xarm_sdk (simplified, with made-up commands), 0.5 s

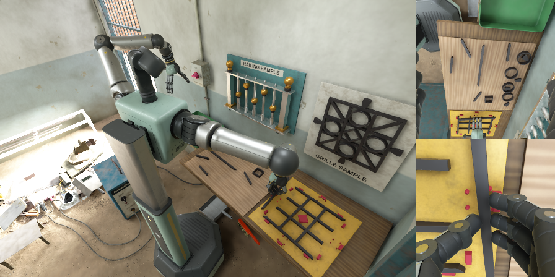R 337 -511 63, 0 0 -100, 12 99 0, 7, tips 0 -13 145, 23 12 146, 0 12 146, -23 12 146. L 444 244 489, 5 -17 -98, 98 -17 8, 126, tips 0 76 145, 23 -74 147, 0 -74 147, -23 -74 147. Base. Camera -403 -732 1058, 57 53 -63, 61 -78 -10
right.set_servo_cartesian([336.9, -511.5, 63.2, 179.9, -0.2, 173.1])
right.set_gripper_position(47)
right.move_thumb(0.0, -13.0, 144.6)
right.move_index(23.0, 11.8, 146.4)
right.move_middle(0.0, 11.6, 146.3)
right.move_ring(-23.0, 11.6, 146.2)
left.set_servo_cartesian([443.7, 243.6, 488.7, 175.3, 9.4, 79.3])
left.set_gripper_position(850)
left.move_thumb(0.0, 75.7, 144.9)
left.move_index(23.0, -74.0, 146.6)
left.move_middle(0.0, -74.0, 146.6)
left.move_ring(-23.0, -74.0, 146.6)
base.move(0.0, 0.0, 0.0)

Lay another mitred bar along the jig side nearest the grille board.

right.set_servo_cartesian([327.0, -546.5, 41.4, 180.3, 0.0, 166.2])
right.set_gripper_position(0)
right.move_thumb(0.0, -0.2, 138.4)
right.move_index(23.0, 5.9, 144.1)
right.move_middle(0.0, 4.7, 143.6)
right.move_ring(-23.0, 5.8, 143.9)
left.set_servo_cartesian([444.1, 243.9, 488.4, 175.3, 9.4, 79.3])
base.move(0.0, 0.1, 0.0)
